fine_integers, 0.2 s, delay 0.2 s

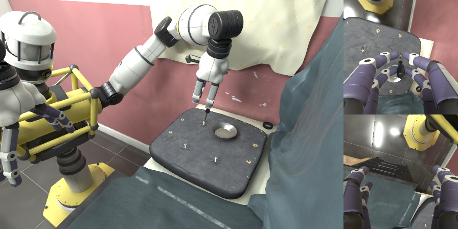R 479 -83 218, 0 0 -100, -58 81 0, 202, tips 29 -117 235, 29 116 235, -29 116 235, -29 -116 235. L 636 564 233, -24 11 -97, -45 87 21, 11, tips 29 19 235, 29 -18 235, -29 -22 235, -29 24 235. Camera 1106 -33 672, -62 53 -58, 65 76 0
47867,-8250,21813,9604,-29911,-8,20170,2948,-11663,23464,2948,11641,23470,-2948,11642,23470,-2948,-11641,23470,63556,56411,23314,7232,-28373,-2431,1123,2948,1853,23479,2948,-1830,23480,-2948,-2181,23497,-2948,2366,23534

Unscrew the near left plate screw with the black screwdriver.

47886,-8287,21777,9597,-29910,-4,20170,2948,-11659,23465,2948,11634,23473,-2948,11634,23473,-2948,-11634,23473,63310,58290,23641,-3028,-28583,-1584,1180,2948,1896,23431,2948,-1847,23489,-2948,2609,20913,-2948,-2598,20904
